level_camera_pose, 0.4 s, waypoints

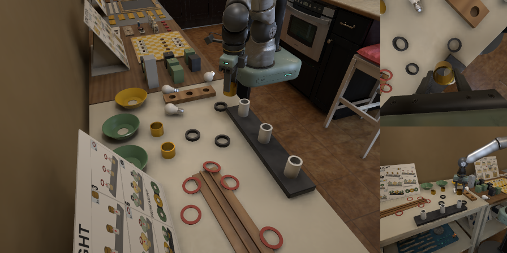R 123 458 751, 0 100 0, 48 0 88, 46. Base. Camera 1424, -2 65 76, 100 3 0
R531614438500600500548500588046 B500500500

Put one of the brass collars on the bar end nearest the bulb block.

R544613435500600500538500592036
